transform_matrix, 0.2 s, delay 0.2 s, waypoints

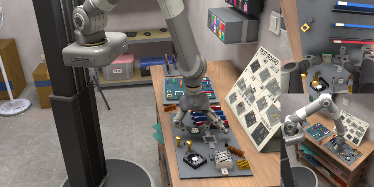R 541 -129 39, 5 2 -100, 94 34 5, 22, tips 0 -25 158, 30 115 165, 0 21 160, -30 115 165. Base. Camera 713 -1104 717, -33 83 -46, 94 34 -7
matrix: -0.344 0.938 0.046 0.541 0.939 0.343 0.022 -0.129 0.005 0.051 -0.999 0.039; gripper: 0.022; thumb: 0.000 -0.025 0.158; index: 0.030 0.115 0.165; middle: 0.000 0.021 0.160; ring: -0.030 0.115 0.165
base: 0.000 0.000 0.000

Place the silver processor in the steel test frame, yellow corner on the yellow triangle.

matrix: -0.343 0.938 0.051 0.538 0.939 0.342 0.016 -0.120 -0.002 0.053 -0.999 0.049; gripper: 0.020; thumb: 0.000 -0.024 0.158; index: 0.030 0.117 0.164; middle: 0.000 0.019 0.159; ring: -0.030 0.117 0.164
